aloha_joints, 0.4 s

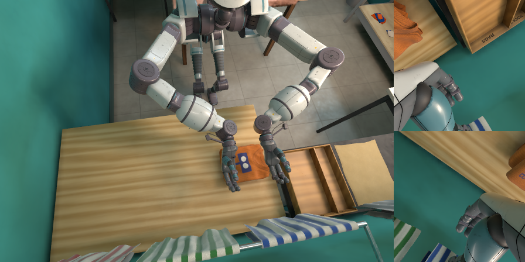R joints 142 31 -118 96 1 -62 -67, 1003 -114 1041, 82 0 57, 57 -1 -82, 50, tips 21 23 153, 30 93 154, 6 94 154. L joints 134 34 -107 97 -1 -62 -75, 1002 114 1040, 82 0 57, -57 0 82, 50, tips 21 -23 153, 30 -93 155, 6 -93 155. Torso joints 266. Base. Camera 1017 -302 1814, -32 8 -94, 16 99 3
[2.336, 0.593, -1.876, 1.685, -0.015, -1.075, -1.311, 0.42, 0.021, -0.023, 0.153, 0.030, -0.093, 0.155, 0.006, -0.093, 0.155, 2.470, 0.545, -2.066, 1.684, 0.019, -1.078, -1.169, 0.42, 0.021, 0.023, 0.153, 0.030, 0.093, 0.154, 0.006, 0.094, 0.154, 0.266, 0.000, 0.000, 0.000]

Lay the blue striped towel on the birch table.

[2.304, 0.552, -1.860, 1.576, -0.101, -1.030, -1.271, 0.42, 0.021, -0.023, 0.153, 0.030, -0.093, 0.154, 0.006, -0.093, 0.154, 2.425, 0.501, -2.049, 1.572, -0.063, -1.050, -1.130, 0.42, 0.021, 0.023, 0.153, 0.029, 0.093, 0.154, 0.006, 0.093, 0.154, 0.266, 0.000, 0.000, 0.000]
